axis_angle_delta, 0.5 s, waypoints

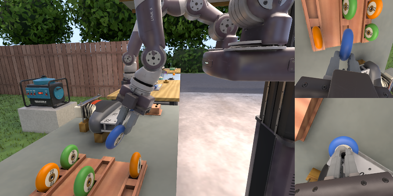R 495 -133 123, 0 0 -100, -71 70 1, 11. L 400 230 148, 42 6 -91, 90 -18 40, 23. Base. Camera 226 653 353, 22 -94 -25, -98 -22 -2

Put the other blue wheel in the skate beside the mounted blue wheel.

right position: 0.0 0.0 0.0; rotation: 0.00 0.00 -1.00 69.3; gripper: 0.0
left position: -0.5 -9.7 -3.7; rotation: -0.20 -0.89 -0.40 29.9; gripper: 0.0
base: 0.0 0.0 0.0
